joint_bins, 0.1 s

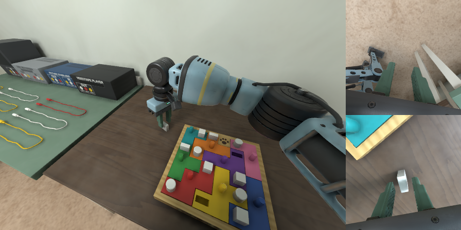R joints 128 4 -85 67 90 -96 20, 587 13 45, 0 1 -100, -67 74 0, 31. L joints 120 135 -62 137 111 -103 -69, 171 503 113, 0 -1 -100, 96 26 0, 31. Torso joints 269. Base. Head -3 40. Camera 240 -4 378, 76 -4 -65, -5 -100 0

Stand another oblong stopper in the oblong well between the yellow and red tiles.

126 128 128 128 127 129 128 73 128 128 128 128 128 128 128 71 128 128 128 128 128 128
